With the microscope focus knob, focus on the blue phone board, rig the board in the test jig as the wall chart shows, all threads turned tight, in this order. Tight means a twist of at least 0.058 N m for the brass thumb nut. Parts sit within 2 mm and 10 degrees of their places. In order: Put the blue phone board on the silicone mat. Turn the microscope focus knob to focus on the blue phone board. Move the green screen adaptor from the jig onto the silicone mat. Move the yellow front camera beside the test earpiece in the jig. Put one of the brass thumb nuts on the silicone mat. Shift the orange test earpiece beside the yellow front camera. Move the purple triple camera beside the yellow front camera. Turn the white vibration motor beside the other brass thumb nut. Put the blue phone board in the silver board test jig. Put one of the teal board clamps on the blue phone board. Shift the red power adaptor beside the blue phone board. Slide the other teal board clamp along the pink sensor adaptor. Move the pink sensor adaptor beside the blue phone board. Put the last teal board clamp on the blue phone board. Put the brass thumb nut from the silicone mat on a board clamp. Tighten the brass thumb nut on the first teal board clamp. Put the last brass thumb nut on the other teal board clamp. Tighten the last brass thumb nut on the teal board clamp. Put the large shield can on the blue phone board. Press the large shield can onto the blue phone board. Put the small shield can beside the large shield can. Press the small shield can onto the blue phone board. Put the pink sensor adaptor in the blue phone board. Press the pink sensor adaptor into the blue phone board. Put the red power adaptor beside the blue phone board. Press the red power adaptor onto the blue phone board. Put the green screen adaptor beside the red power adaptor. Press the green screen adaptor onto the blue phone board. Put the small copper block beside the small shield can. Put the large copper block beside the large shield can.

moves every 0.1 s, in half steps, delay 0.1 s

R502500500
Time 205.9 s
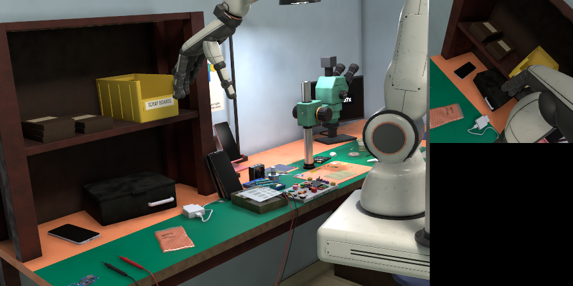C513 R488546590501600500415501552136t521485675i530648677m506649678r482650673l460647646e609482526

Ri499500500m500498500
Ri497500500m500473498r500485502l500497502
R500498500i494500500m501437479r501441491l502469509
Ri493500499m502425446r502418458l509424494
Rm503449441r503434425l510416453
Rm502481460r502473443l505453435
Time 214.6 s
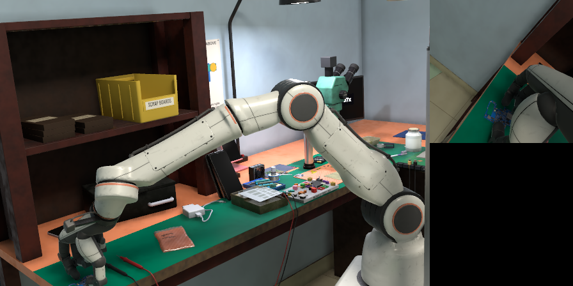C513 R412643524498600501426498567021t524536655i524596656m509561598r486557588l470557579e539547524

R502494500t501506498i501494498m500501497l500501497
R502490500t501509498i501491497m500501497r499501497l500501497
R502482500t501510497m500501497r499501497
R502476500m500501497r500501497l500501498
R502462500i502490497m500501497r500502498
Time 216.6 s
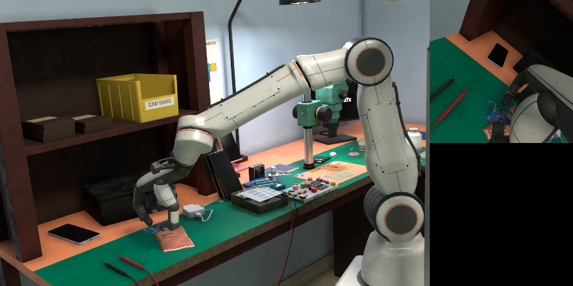C513 R455627563498600501427497568022t524537655i525596657m509564589r486560580l469559573e582527536

R606498595
R607498598500504498500
R608498596
R611498599
R611498601502502498500
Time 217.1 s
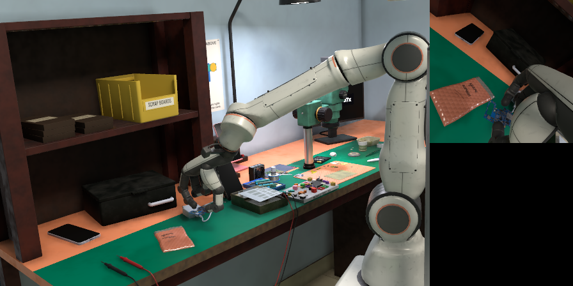C513 R484627588497600500428498570022t524537655i525596657m509564589r486560580l469559573e602527531

R607498600
R607500598503502497500
R604500595
R604500595503502497500
R607500598
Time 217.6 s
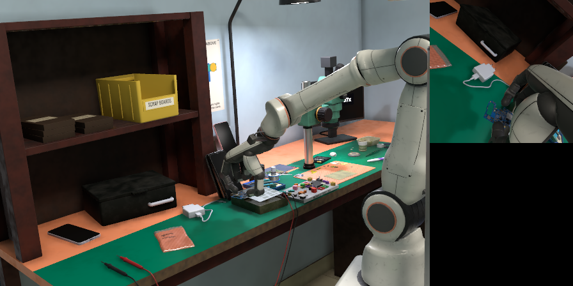C513 R513627615497600501429497570022t524537655i525596657m509564589r486560580l469559573e606528521

R609500600501502496500
R607500600501504496500
R605502599
R605502597
R602502594500502498500
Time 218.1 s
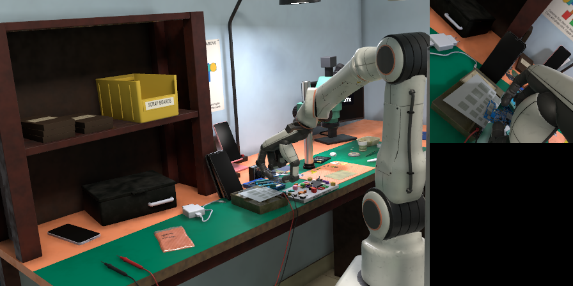C513 R542627641497600501431497572022t524537655i525596657m509564589r486560580l469559573e596527527

R600500592
R595500589
R592502584
R588502581502502498500
R583502576
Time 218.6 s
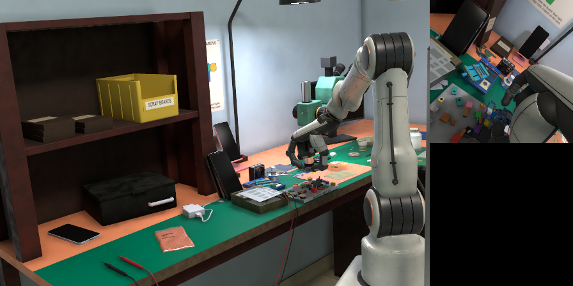C513 R569627666497600501431498572022t524537655i525596657m509564589r486560580l469559573e595527548

R577500570500502498500
R572500565
R566500562502502498500
R560502554
R553502549502502498500
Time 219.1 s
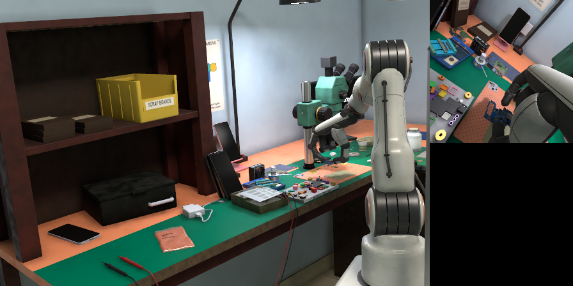C513 R591628685497600501432498573022t524537655i525596657m509564589r486560580l469559573e600533567

R546506543
R538508533
R519510516
R505510503
hold
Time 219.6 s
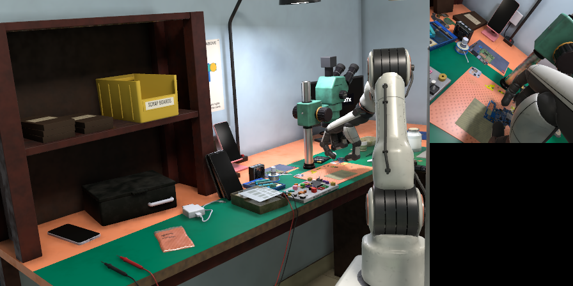C513 R602630695497600501432497574022t524537655i525596657m509564589r486560580l469559573e605538577

hold
hold
hold
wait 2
R497498497
R495500495
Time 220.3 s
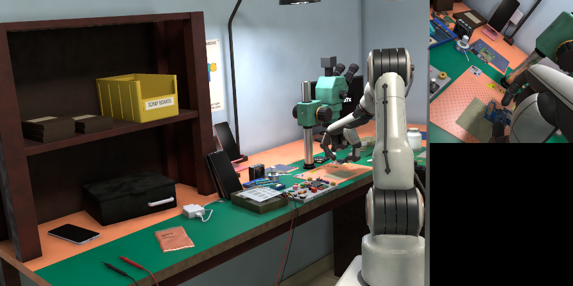C513 R602631695498600502433497574022t524537655i525596657m509564589r486560580l469559573e605538577

hold
hold
R500502500
R500526500
R498550498
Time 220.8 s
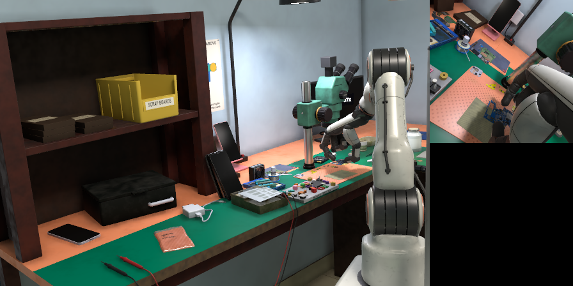C513 R601632695498600502433497574022t524537655i525596657m509564589r486560580l469559573e605538577

R498548498
R498530498
R500516498
R500508498
R500504498
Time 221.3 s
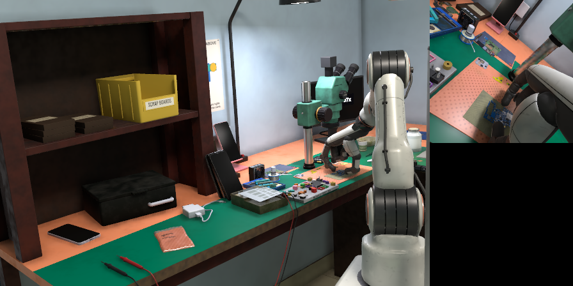C513 R601642695498600502433497574022t524537655i525596657m509564589r486560580l469559573e605539580

hold
hold
Rt501509497i501491496m500500501r499500500
Rt500503499i500497498m500499507r500499502l501498505
Rt499497500i499503499m500498512r500497509l502496507
Rt499495500i499505500m499501511r500497512l501498506
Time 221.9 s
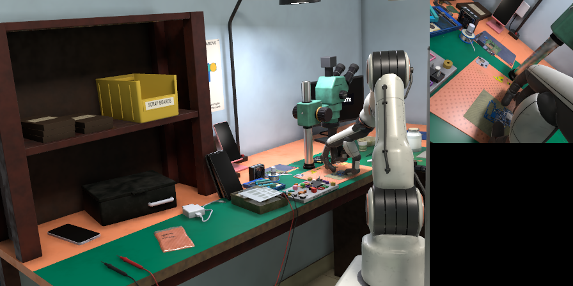C513 R601642695498600502433497574022t524537655i524596657m509562594r486559582l469558576e606540580

Rt499494500i499506500m499500509l500499503
Ri499503500r500501504l500500502
Rt500496500i500501500r500500502l500500502
Rl501500502
R500496498t499496504i499501503r500500501l501500503
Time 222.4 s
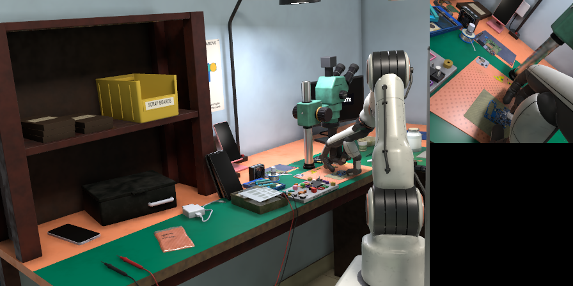C513 R601642695498600502433497574030t523531654i523602656m508562605r486557593l469556582e606540580

R498492498t496491515i498507514
R498486498t496489518i498508516
R500480498t495488513i499509513
R503478497500500498500t495494504i500507507
R506472491507500487500t496495499i500502502
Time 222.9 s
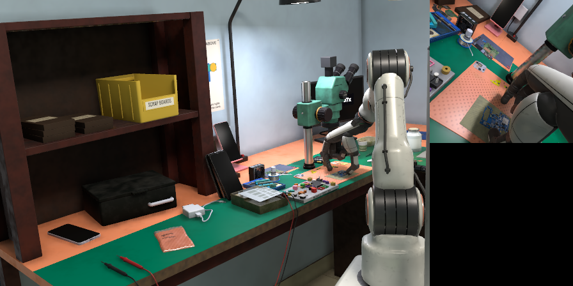C513 R601638695498600502433498574039t520526671i521611675m508562605r486557594l470556584e605539578

R507462485512502476500t501499499i500499499
R508456481518502467500t503498501
R513454480523502460500t503499502
R513450476528502457500
R516446475532500458500
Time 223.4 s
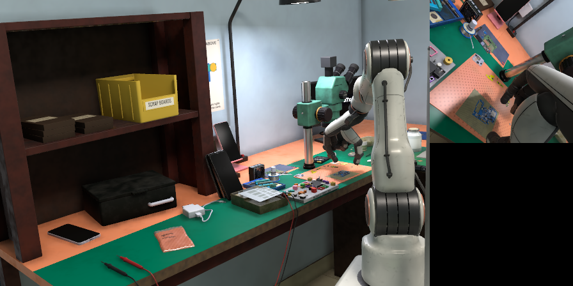C513 R606627692526595517435504576042t521523672i521611674m508562605r486557594l470556584e600532564

R518444473536498457500
R518446473538496457500
R516448475539494462500
R517454477540492466500
R518456482540490470500
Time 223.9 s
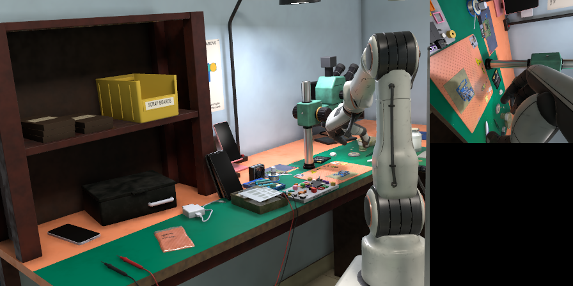C513 R612611687556568548434502575042t521524672i521611674m508562605r486557594l470556584e595527539

R518460485539488474500
R519462490538484476500
R516464493538478478500
R513466499537474480500
R509468504535470483500
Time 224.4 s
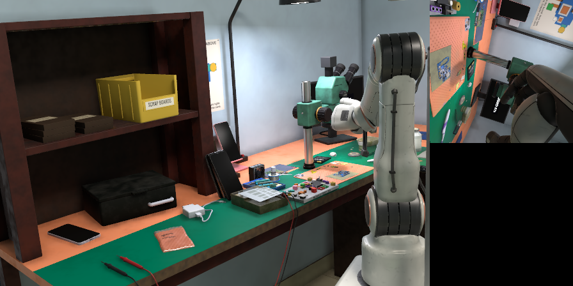C513 R616598685557531576422492562042t521524672i521611674m508562605r486557594l470556584e593527527

R508474512530464486500
R504480517527460488500
R501484523523456489500
R500488527519450490500
R499492531515446489500
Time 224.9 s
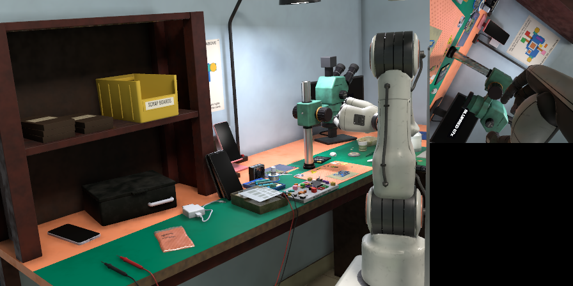C513 R614591690525504597404490525042t521524672i521611674m508562605r486557594l470556584e596527539

R499498533512442484500
R497500534512440482500
R496502536511442478500
R496504536512442472500
R497504534511446470500
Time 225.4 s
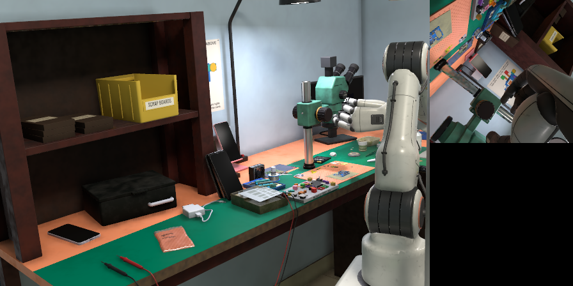C513 R609590698470494595405507470042t521524672i521611674m508562605r486557594l470556584e612534565

R495506532511450468500
R492504527514456466500
R493504521511466470500
R495500511506482483500
hold
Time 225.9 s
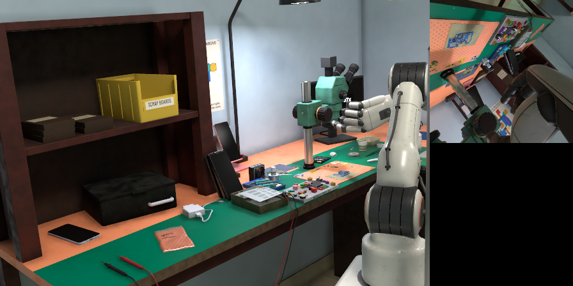C513 R606592704433501574431536437042t521524672i521611674m508562605r486557594l470556584e622549586

hold
hold
R479498520
R458496542
R448498550
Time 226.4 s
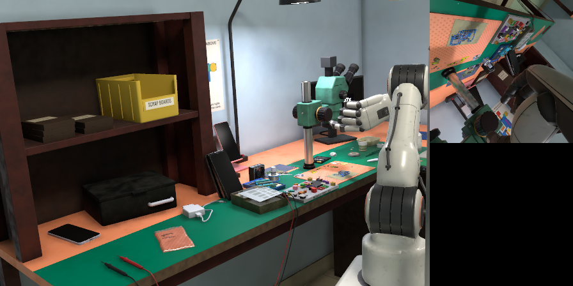C513 R603592707433501574431536437042t521524672i521611674m508562605r486557594l470556584e622550588

R457498546
R467498536
R476498523
R490498510
R496498501
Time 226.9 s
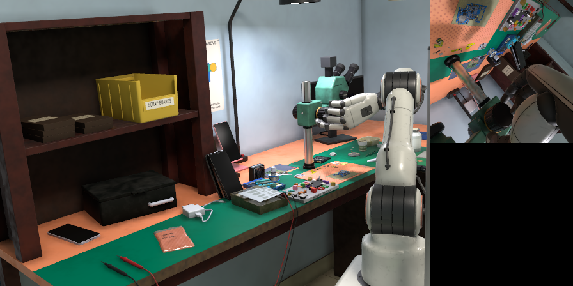C513 R594592717433501574431536437042t521524672i521611674m508562605r486557594l470556584e619555595

hold
hold
Ri500497495
Rt501504494i501495491
Rt501504490i501495491
Rt500503490i501496491
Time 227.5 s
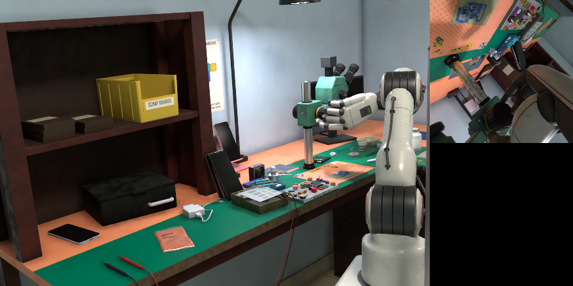C513 R593592717433501574431536437038t522525671i522607669m508562605r486557594l470556584e619555595

Rt501503491i501496491
Rt501505492i501496493
Ri501496497
Rt499499502i500501500
Rt499504503i500495499m500500498r500500498l500500499
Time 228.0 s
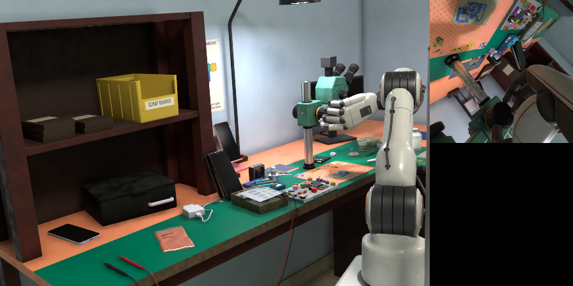C513 R593592717433501574431536437029t523531656i523601657m508562605r486557594l470556584e619555595

Rt500511500i501489497m501499495r500500496l500500496
R498498498502502500500t501517497i502485495r500500496l501500496
R495498493502510500500m500500495r500500496l501501496
R491496486500520500500t502516491i502485494m500500495r500500496l501501497
R486496479500528500500t502517491i502486495m500500496r500500496l501501497
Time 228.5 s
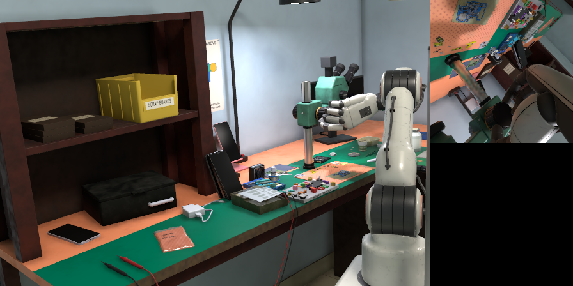C513 R594592717435500576429536440027t522532659i524598656m509561600r486557589l470556580e618553593

R483496474500534498500i502487496m500500496r500501496l500501497
R482496471500540498500m500500496r500501496l500501497
R477496472498546500500m500500496r500501496l500501497
R471496473498550500500m500501496r499501496l500501497
R469494473498552500500
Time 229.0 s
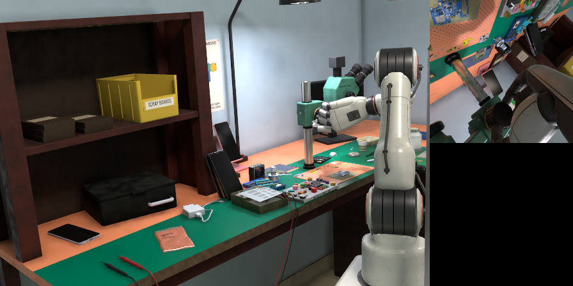C513 R590592713463500593413536466027t523531657i524597655m509561593r486558583l470558575e608536573

R466494476500554500500m500502498r499502498
R464494480500554500500
R467494482498548500500
R472494488498542500500r500502499
R475494490500538500500
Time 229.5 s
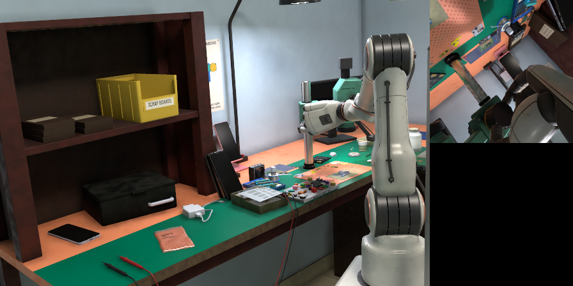C513 R584592708510500600407537509028t524532657i524598655m509564589r486560580l469559573e596528550

R479494491500530500500
R483494492500522502500
R487494495500518502500
R487494495500516500500
R487494495502516500500
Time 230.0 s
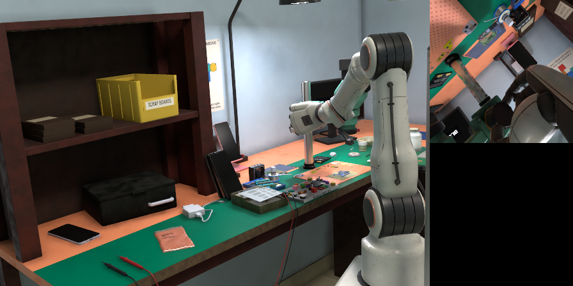C513 R580592707534501594413537532028t523532657i524598655m509564589r486561579l469559572e593527545

R487494495502518500500
R486494497500518500500
R486494497500516500500
R486494497502516500500
R486494499502518500500
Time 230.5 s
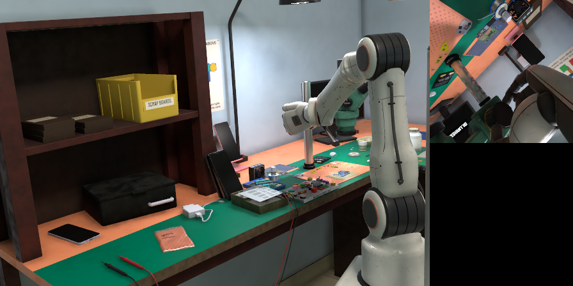C513 R578592707548501588418537544028t523532657i524598656m509564589r486561579l469559572e592527546

R486494499500518500500
R484494498500518500500
R482494500502524500500
R479494503502530500500
R477494503500530500500
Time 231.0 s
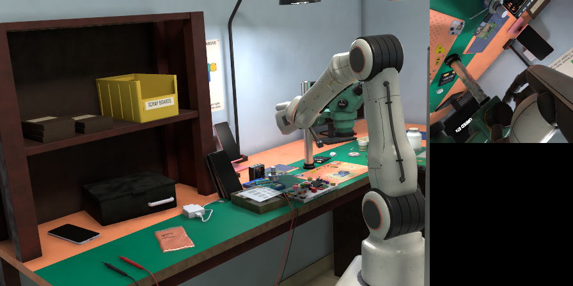C513 R575592708562501578427537557028t523532656i524598656m509564589r486561579l469559572e588528551

R479494503500528500500
R485496501500520500500
R490496498
hold
hold
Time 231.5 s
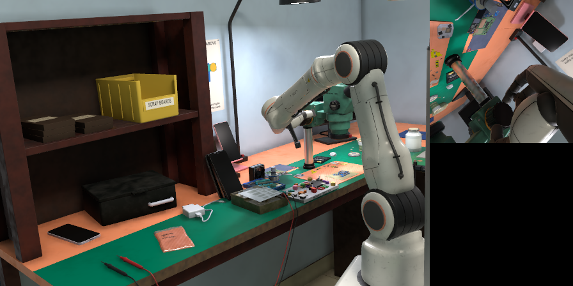C513 R572592708576501565440538570028t523532656i524598656m509564589r486561579l469559572e583531559

R499496496517502514500
R499496496533502526500
R499496496538502531500
R499496496542502534500
R499496496543502536500
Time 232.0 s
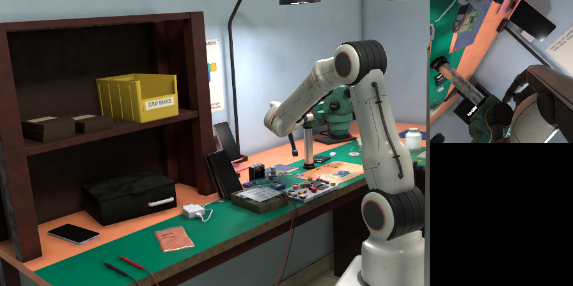C513 R572592708576502565436515575028t522532656i524599656m509564589r486561579l469559572e582531560

R499496496547502537500
R499496496551502540500
R497496495542500532500
R497496495523502515500
hold
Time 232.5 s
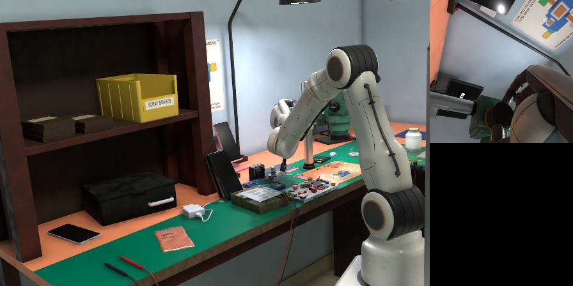C513 R572592708576502565440463571028t522532656i524599656m509564589r486561579l469559572e579534567

R497496495502502500500
hold
hold
R500498498500500500500
hold
hold
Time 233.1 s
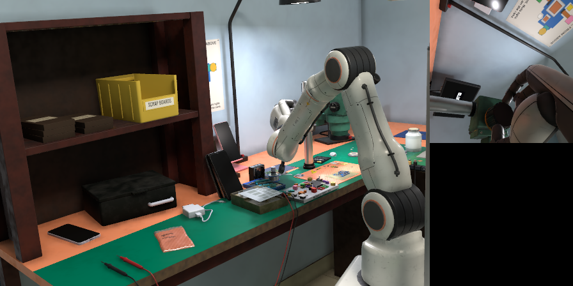C513 R572592709576501565440460570028t522532656i524599656m509564589r486561579l469559572e579535568

Rt502515495i502485494
R500498498500500500500
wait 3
Rt502512496i502489496
Rt501504499i501496499
Rt500500501i500501500
Rt498499503r501500500l499500500
Rt498499505i499501500
Rt500498505i499501502
Rt500499503r499500500l501500500
Rt498500502i500501502
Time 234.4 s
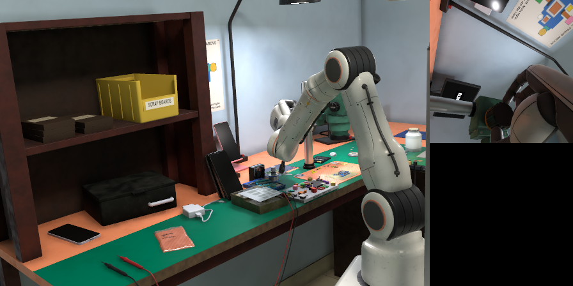C513 R572592708576501565440461570033t521529662i523601658m509564589r487561579l468559572e579534568

R500498498498500498500t499501499i500501500
R500496498481502484500t501502497
R499496496462502469500t502501498i499502503m500499505r500499502l501498503
R499494494455500463500t501500499i499501503
R501496496455498463500r500499502l501500502
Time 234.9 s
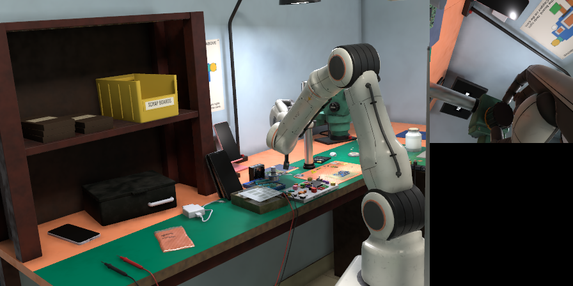C513 R572592708577501564437485576032t522530660i522604660m509563592r486560581l469558574e580533565

R500496498458498466500m500499504r500500504l500500503
R500498498460498469500m500499507r500500505l500500504
R500496498462500469500t500499500m500500508r500499505l500499505
R500496498470500477500m500500506r499500505l500500504
R498498498484498490500m500500504r500500503l501500502
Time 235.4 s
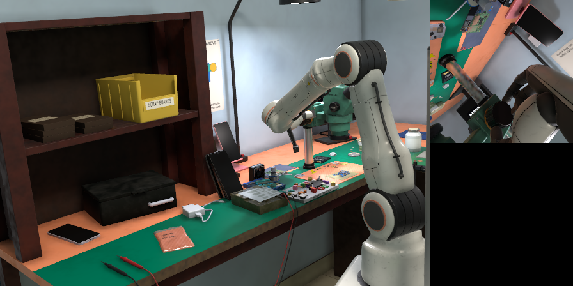C513 R572591708577500564440533572032t522529660i522603661m509562602r486559588l469557580e582531559

Rr500500503l501500502
Rl501500502
Rm500500501r500499502
Rl501499501
Rr500499502
R502498498l501499501
Rr500499501
hold
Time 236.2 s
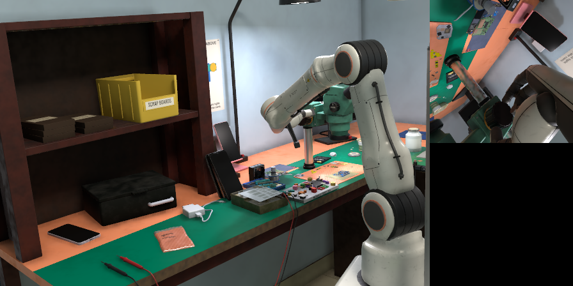C513 R572591708576501565440538570032t522529660i522603661m509562605r486558593l470556584e583531559

hold
Rt501505494i501496495
hold
Rt501504496i500501500
Rt499502502i500496500m500500499r500500499l500500499
Rt500508501i502489498m500500496r500500496l500500497
Rt501514499i503483495m500499495r500500496l501500496
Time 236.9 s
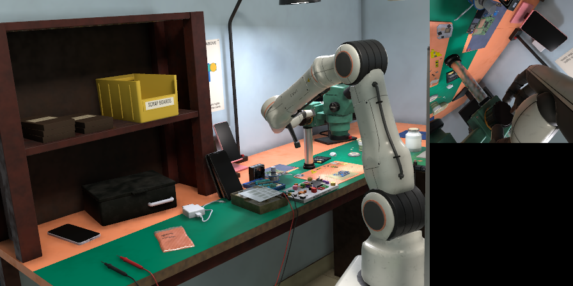C513 R572591708576502565440538570028t522532657i523602659m509562605r486557593l470556584e583531559

R502498498507500506500i502485495m500500495r500500496l501501496
R502498498523502517500t501514496i502485494m500500495r500500496l501501496
R502498498533502528500m500500496r500500496l501501497
R502498498538500531500m500500496r500501496l500501497
R502498498542498534500t503514496m500500496r500501496l500501497
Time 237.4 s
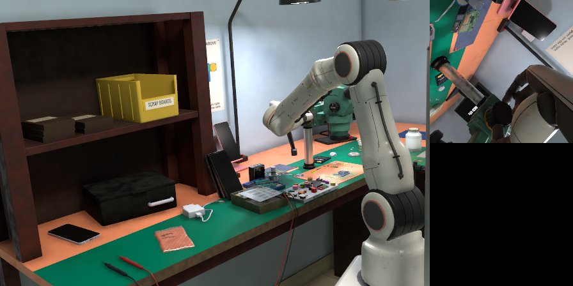C513 R572591708577502564437515576026t521534657i523600658m509561597r486557586l470557577e582531559

R500498498545500537500m500500496r499501496l500501497
R500498498547500537500m500501496r499501497l500501497
R500498498549500538500
R500498498533500526500t503514496m500502498r500502498l500501498
hold
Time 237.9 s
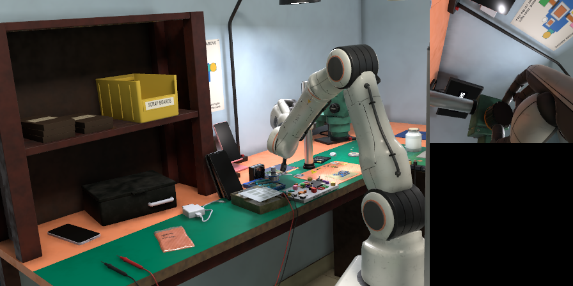C513 R572591708576502565440463571027t521533657i523600658m509563591r486559581l469559573e580534566

R500498498504502501500
Ri502486495m500500499r499502499
hold
Rt503512497i502488496
Rt501505499i501495499r500499500
R500498498500500500500t500500501i500500501m500500501
R500498498486500489500t498499502i499501503
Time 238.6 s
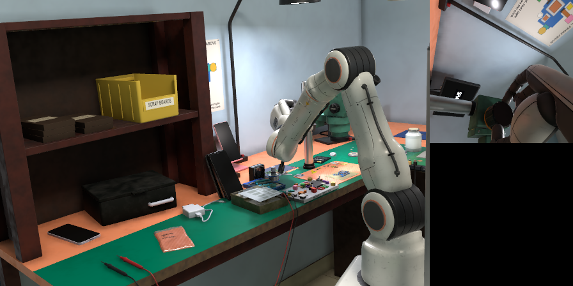C513 R572591708576501564441460570028t522532657i523600658m509564589r486560579l469559572e578535568

R502498498469500475500t497500502
R502496498460500467500
R502498498458498466500t499501501
R500498498458498466500t501500501
R500496498458498468500
